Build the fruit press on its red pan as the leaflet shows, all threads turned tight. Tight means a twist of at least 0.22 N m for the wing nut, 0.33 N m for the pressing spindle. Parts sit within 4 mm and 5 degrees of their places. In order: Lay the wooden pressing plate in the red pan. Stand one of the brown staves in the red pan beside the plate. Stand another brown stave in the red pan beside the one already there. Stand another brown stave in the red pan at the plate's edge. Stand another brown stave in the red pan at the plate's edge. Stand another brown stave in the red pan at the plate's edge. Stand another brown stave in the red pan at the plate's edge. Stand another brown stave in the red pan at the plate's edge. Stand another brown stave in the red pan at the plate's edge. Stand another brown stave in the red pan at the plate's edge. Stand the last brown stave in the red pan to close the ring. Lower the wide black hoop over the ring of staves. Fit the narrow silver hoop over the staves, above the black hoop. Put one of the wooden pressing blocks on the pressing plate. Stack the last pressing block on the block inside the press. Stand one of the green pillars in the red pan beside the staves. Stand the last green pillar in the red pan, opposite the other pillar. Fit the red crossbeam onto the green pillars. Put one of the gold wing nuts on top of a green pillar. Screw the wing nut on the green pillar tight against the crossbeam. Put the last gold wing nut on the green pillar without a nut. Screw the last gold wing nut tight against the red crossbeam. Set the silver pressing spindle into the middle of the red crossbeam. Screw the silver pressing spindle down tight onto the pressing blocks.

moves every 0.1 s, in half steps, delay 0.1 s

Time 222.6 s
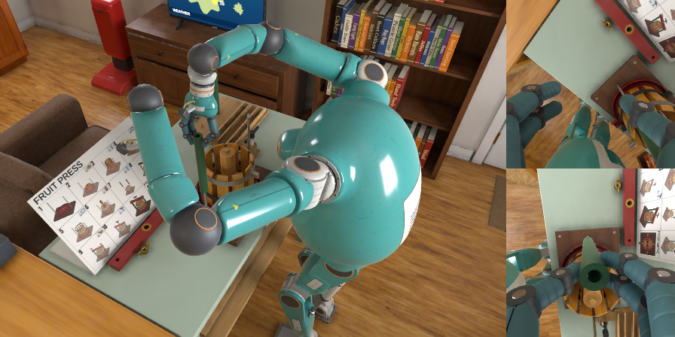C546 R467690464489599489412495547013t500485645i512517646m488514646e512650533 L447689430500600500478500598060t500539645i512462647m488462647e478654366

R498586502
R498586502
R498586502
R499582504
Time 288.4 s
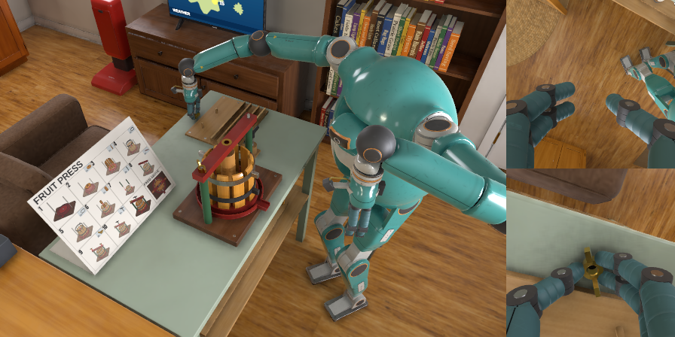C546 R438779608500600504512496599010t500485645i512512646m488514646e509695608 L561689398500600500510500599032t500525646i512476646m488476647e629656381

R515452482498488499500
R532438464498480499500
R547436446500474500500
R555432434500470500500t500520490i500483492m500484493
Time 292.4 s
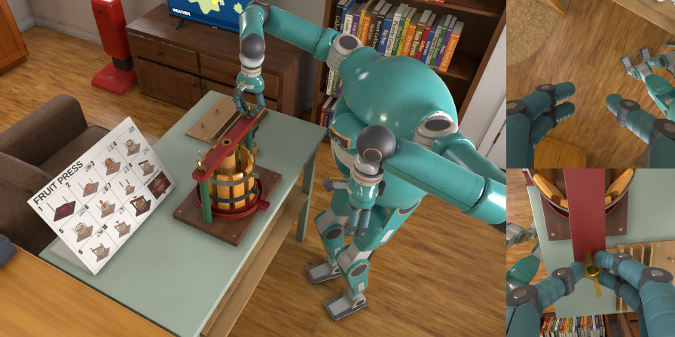C546 R499709525495600502411495546009t500486645i512512646m488514646e506662599 L561689398500600500510500599032t500525646i512476646m488476647e629656381

R500510500
R500500500
hold
hold
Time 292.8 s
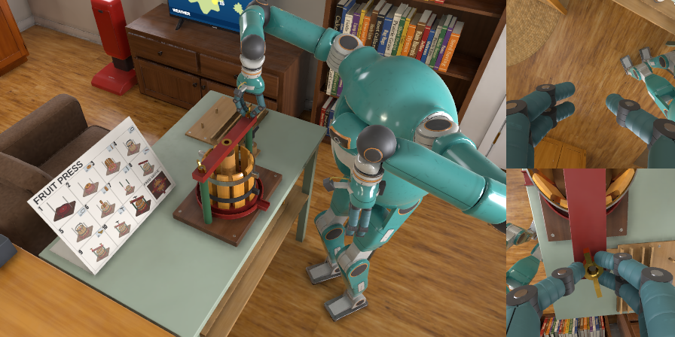C546 R499710525494600501411494546009t500486645i512512646m488514646e506662599 L561689398500600500510500599032t500525646i512476646m488476647e629656381

hold
hold
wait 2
R500502500500504500500
R498502499500520500500
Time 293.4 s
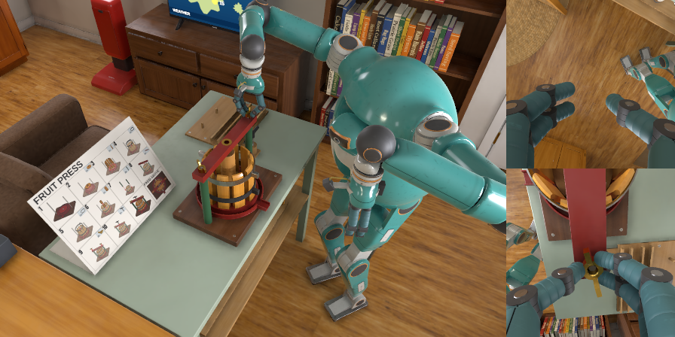C546 R499710525495600502411494546009t500486645i512512646m488514646e506662599 L561689398500600500510500599032t500525646i512476646m488476647e629656381

R498502499500542500500
R498502499501568498500t500525487m500478490
R497502500501588498500
R497502500500596500500
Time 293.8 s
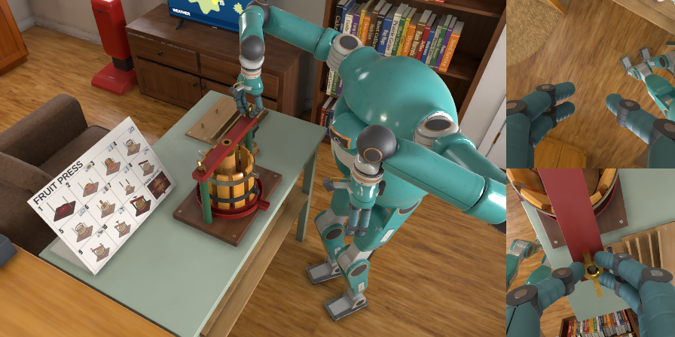C546 R499710525495600503424494565009t500486645i512512646m488514646e505662598 L561689398500600500510500599032t500525646i512476646m488476647e629656381

R497502500500598500500e501488496
R497502500500600500500
R499500502500600500500
R499500502500600500500
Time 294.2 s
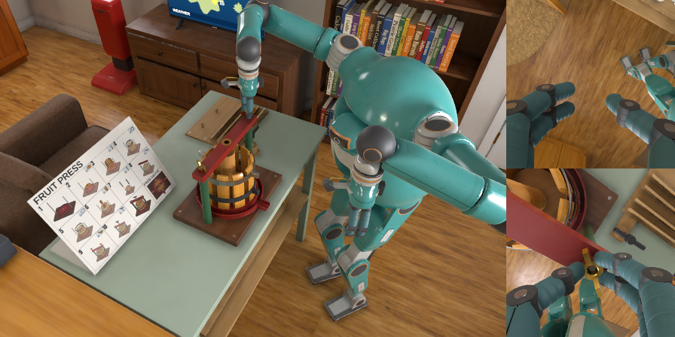C546 R498710525498600505486494599009t500486645i512512646m488514646e505660596 L561689398500600500510500599032t500525646i512476646m488476647e628656381

R499502502501598498500
R499502502501598498500e506488505
R502502501500598500500
R502502501500598500500
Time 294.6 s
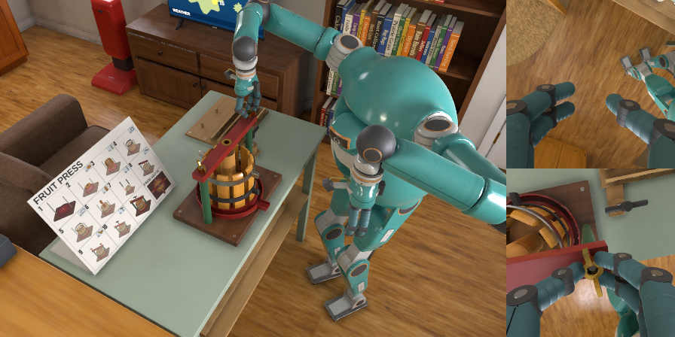C546 R498710525503600505564494577009t500486645i512512646m488514646e506658597 L561689398500600500510500599032t500525646i512476646m488476647e629656381

R502502501500596500500
R502500501500578500500
R503500500500556500500
R503502500501530498500
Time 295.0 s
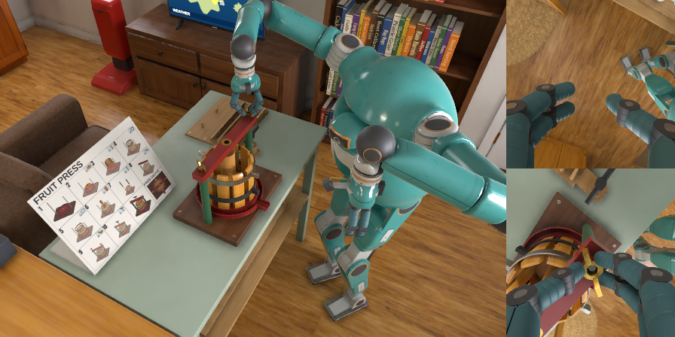C546 R498710526505600502598495520009t500486645i512512646m488513646e507656599 L561689398500600500510500599032t500525646i512476646m488476647e629656381

R501500498498510499500
hold
R501500498500500500500
hold
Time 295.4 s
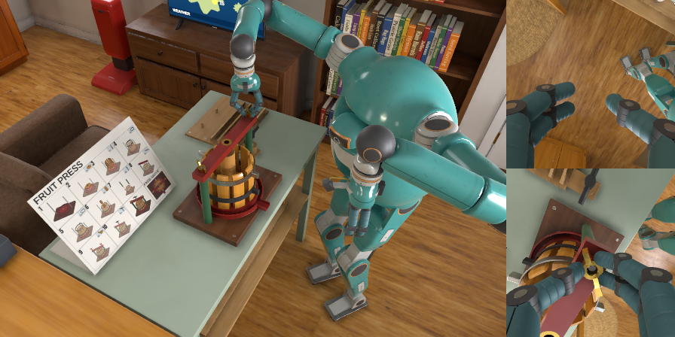C546 R498710526505600501600495506009t500486645i512512646m488513646e508656599 L561689398500600500510500599032t500525646i512476646m488476647e629656381

hold
R504500498t500519491i500483492m500484493
R504498498499498502500t500507498i500494498m500494498
Rt500499500i500501500m500501500
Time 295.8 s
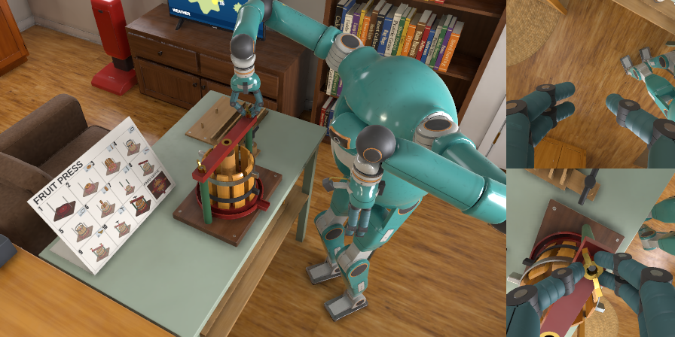C546 R498710526505600501600495505009t500486645i512511646m488513646e508656599 L561689398500600500510500599032t500525646i512476646m488476647e629656381

R503498500499498502500t500499500i500502500m500502500
R503498503t500498499i500504500m500503500
R503496505500500503500t500498499i500504500m500504500
R504496508500500503500t500488499i500513500m500512500
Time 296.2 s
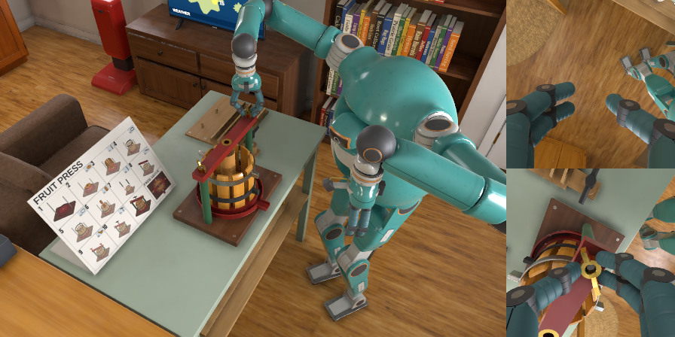C546 R498710526504600500600496506015t500482646i512514646m488515646e508656600 L561689398500600500510500599032t500525646i512476646m488476647e629656381

R505496507t500481499i500517500m500516500
R506496508499500502500t500485500i500515500
R509496508t500494500
R511496509500500503500t500500501
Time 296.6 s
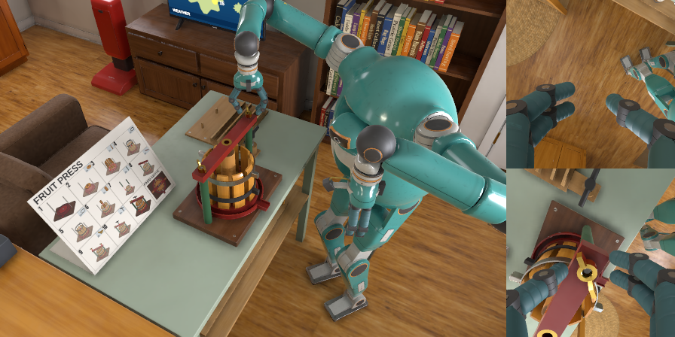C546 R500709527502600500600498506046t500466645i512529646m488530646e509655602 L561689398500600500510500599032t500525646i512476646m488476647e629656381

R511498509
R512500510500500503500
R512502510499498502500
R515500513499494502500
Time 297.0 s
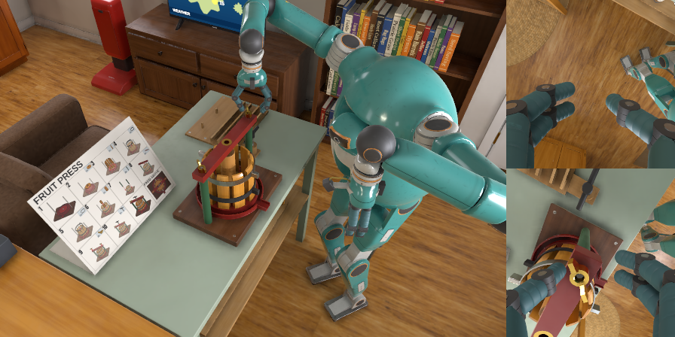C546 R502709529501600500600499506050t500466646i512533646m488532646e511655604 L561689398500600500510500599032t500525646i512476646m488476647e629656381

R520500514500490500500e511492515
R529502511500484500500
R537500505500480500500
R538500492500478500500t500503499
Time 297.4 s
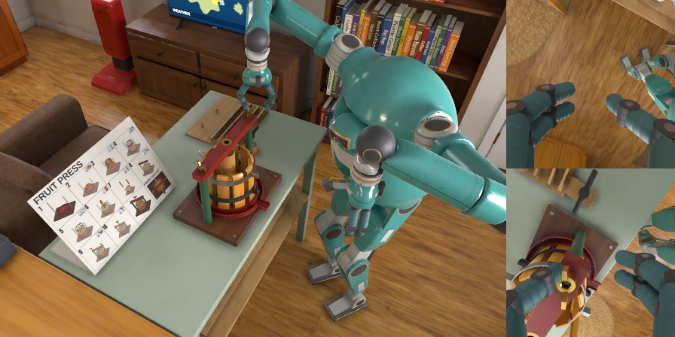C546 R506709532500600500599500514052t500464646i512533646m488533646e513654607 L561689398500600500510500599032t500525646i512476646m488476647e628656381

R529500477500478500500t500504499
R514500467501478498500
R498500462501478498500t500503500
R480500468500478500500
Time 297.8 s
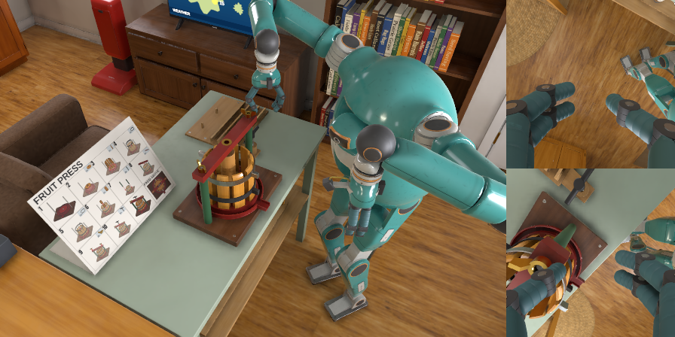C546 R512709529500600500596500528050t500466645i512533646m488533646e511653604 L561689398500600500510500599032t500525646i512476646m488476647e629656381

R467502478497476500500
R457502496498476499500
R454502511500478500500t500497500
R460500527499478502500t500496500
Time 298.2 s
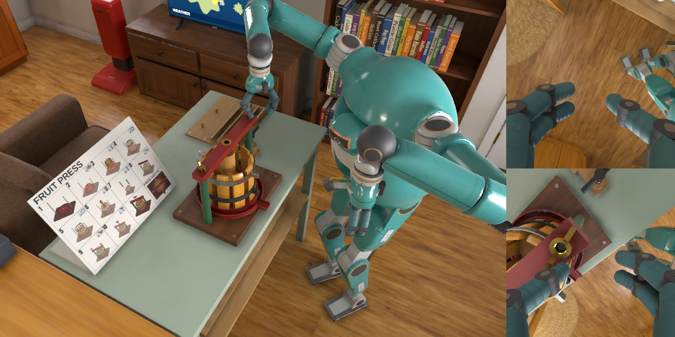C546 R506709524501600500589500546045t500470645i512533646m488533646e508655599 L561689398500600500510500599032t500525646i512476646m488476647e629656381

R471500538499478502500t500495501
R486500545502478501500
R502502548502478501500
R519502539500478500500
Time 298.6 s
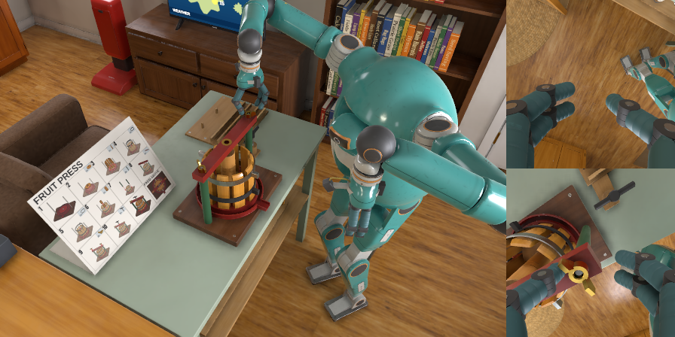C546 R500709531500600500580500560051t500464646i512533646m488533646e511657605 L561689398500600500510500599032t500525646i512476646m488476647e629656381

R531500528500478500500e523492529
R537500512500478500500e514490511
R538500495501478498500t500504499
R529502477501478498500t500504499
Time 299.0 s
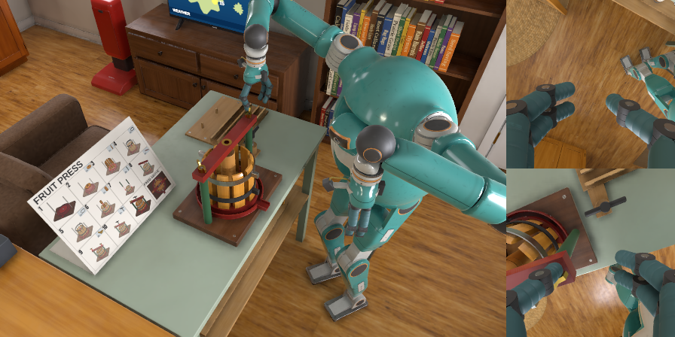C546 R505709537500600500569501573053t500462646i512533646m488533646e515656612 L561689398500600500510500599032t500525646i512476646m488476647e629656381

R515502466500478500500t500504499
R499500460500476500500t500502500
R482500462500476500500
R465500473500478500500
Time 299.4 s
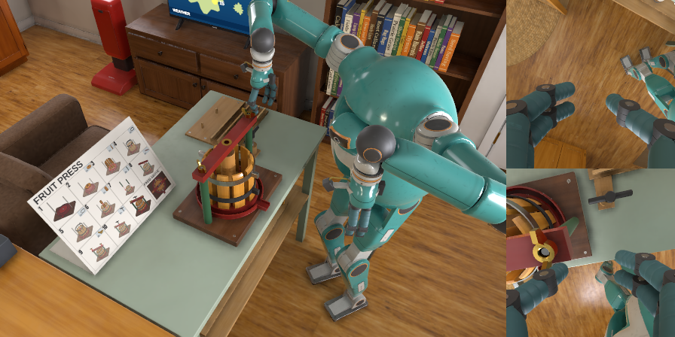C546 R509709531500600500555500583047t500469645i512533646m488533646e511656606 L561689398500600500510500599032t500525646i512476646m488476647e629656381

R455502486500478500500t500497501
R453502503500478500500t500496501
R455500520500478500500t500496500
R465500533499478502500t500496500
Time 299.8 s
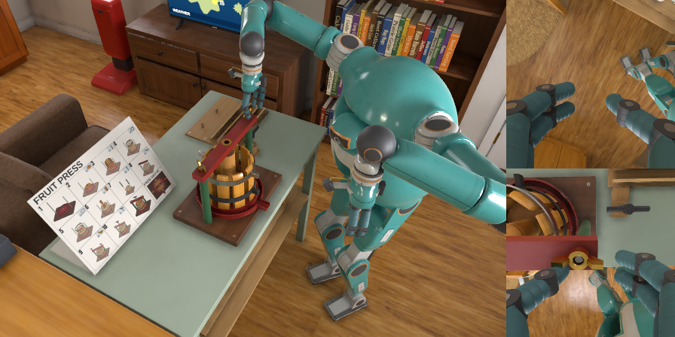C546 R500709528500600500540499592047t500468645i512533646m488533646e509658602 L561689398500600500510500599032t500525646i512476646m488476647e629656381

R478500542499480502500
R497500541500480500500
R513502537500478500500t500502500
R527502527500478500500t500503500
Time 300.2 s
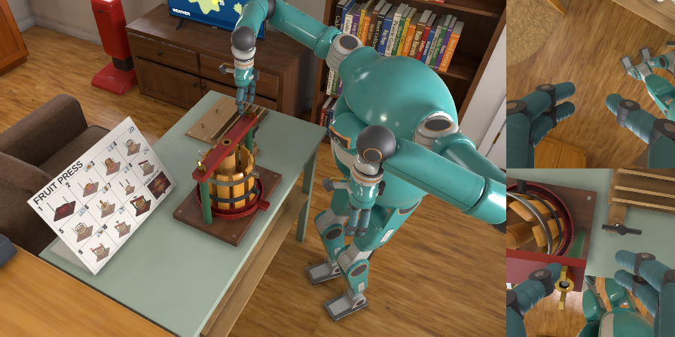C546 R495709535500600500526500596053t500462646i512533646m488533646e512659609 L561689398500600500510500599032t500525646i512476646m488476647e629656381

R534500515500478500500t500504500
R538500495501476498500t500505500
R532500477500476500500e491492482
R518502463500476500500
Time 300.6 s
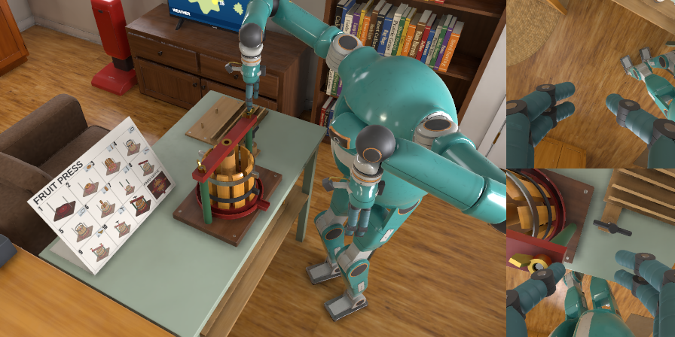C546 R502709539500600500508500600049t500466646i512533646m488533646e515659613 L561689398500600500510500599032t500525646i512476646m488476647e629656381

R503502456500476500500
R485500459500478500500t500498500
R468500466500478500500t500497500
R457500480500478500500t500496500
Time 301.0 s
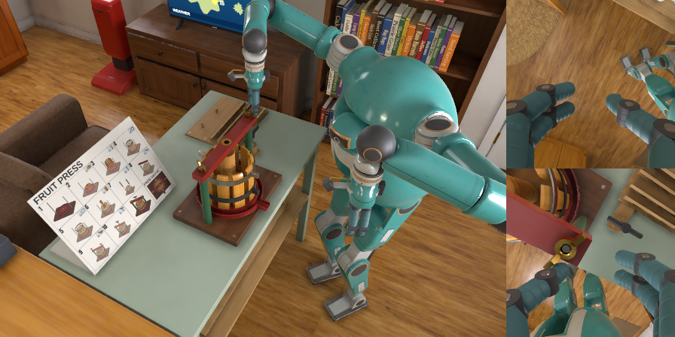C546 R503710531500600500490500600046t500469645i512533646m488533646e510659606 L561689398500600500510500599032t500525646i512476646m488476647e629656381

R451500493500478500500t500496500
R453500510500478500500t500497500
R461502525500478500500
R476500535499478502500
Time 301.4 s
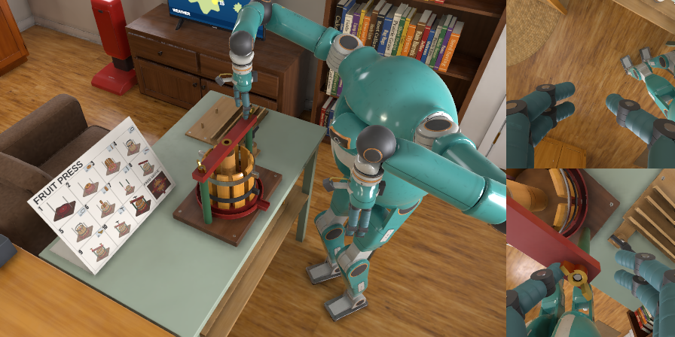C546 R493710529501600500473500596051t500464645i512533646m488533646e508661602 L561689398500600500510500599032t500525646i512476646m488476647e629656381

R492500540499480502500
R509500536500478500500t500503500
R524502528502478501500t500505500
R534502512502478501500
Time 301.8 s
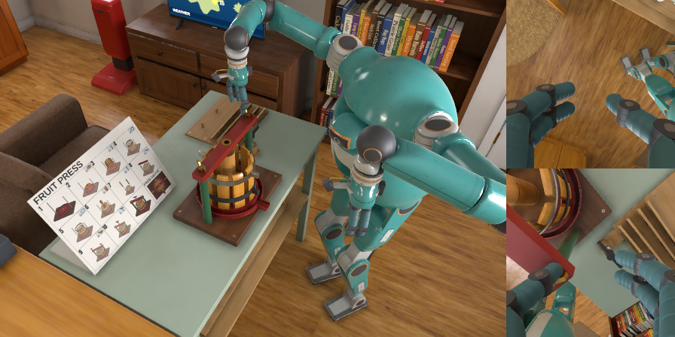C546 R491710536500600500458500591053t500462646i512533646m488533646e511661609 L561689398500600500510500599032t500525646i512476646m488476647e629656381

R539500496500476500500t500504499
R533500478500476497500t500501500
R524502465501478498500e483496473
R506502455500478500500t500497500
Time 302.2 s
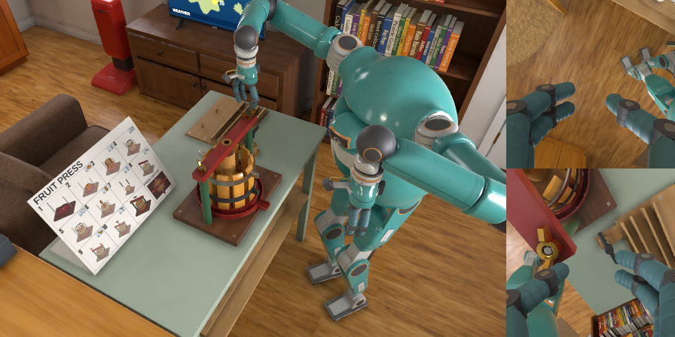C546 R497710537500600500445500583046t500469645i512533646m488533646e512661610 L561689398500600500510500599032t500525646i512476646m488476647e629656381

R493500452500478500500t500496501
R484500463500482500500t500495501
R482500478500484500500
R487500487499466502500t500497500
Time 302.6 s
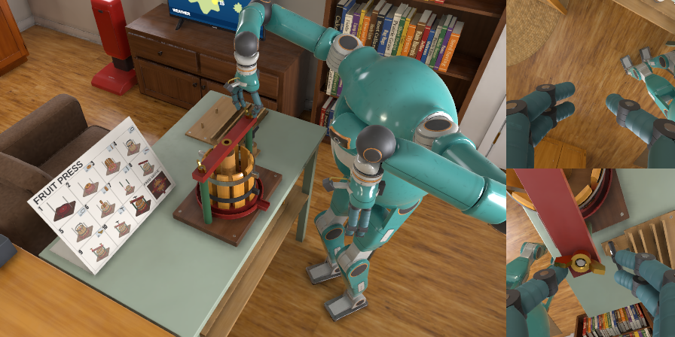C546 R497710527500600501431500572048t500467645i512533646m488533646e507661601 L561689398500600500510500599032t500525646i512476646m488476647e629656381

R494500492499450502500
R498500496500464500500
Rt500501500
hold
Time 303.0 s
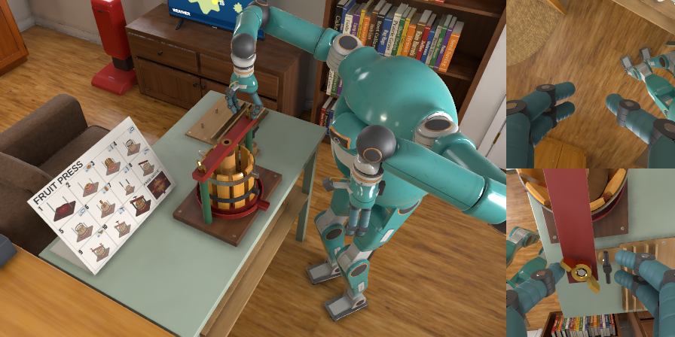C546 R495710525500600500415500552051t500464646i512533646m488533646e506663599 L561689398500600500510500599032t500525646i512476646m488476647e629656381

hold
R501500498500490500500t500508500i500492500m500492500
R504500495500482500500t500512500i500488500m500488500
R505500497500486500500t500512500i500488500m500488500
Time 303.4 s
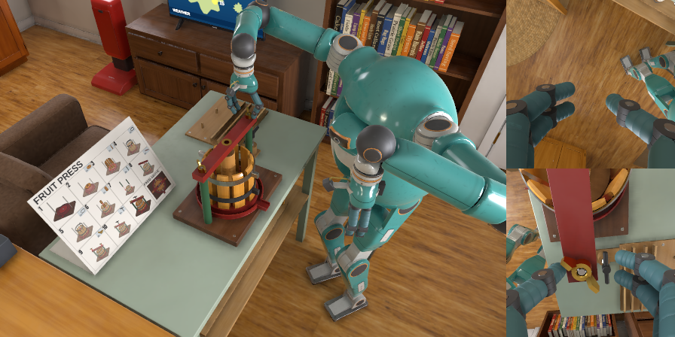C546 R496710525500600500412500548047t500467646i512532646m488531646e506663599 L561689398500600500510500599032t500525646i512476646m488476647e629656381

R505500497500492500500t500504499i500498500m500497500
R504500498t500510496i500494498m500494498
R504500498500498500500t500519492i500488495m500488495
R504500498t500524489i500482493m500483493
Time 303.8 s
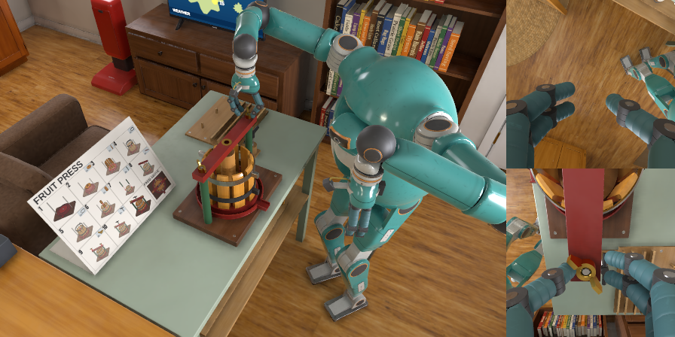C546 R497710525500600500409500541027t500477645i512522646m488521646e505663598 L561689398500600500510500599032t500525646i512476646m488476647e629656381

R503498497500498500500i500487495
Rt500516493i500489497m500489497
R501498498499502502500t500489506i500512506m500509505
R498498499499532502500t500486506i500515507m500510505
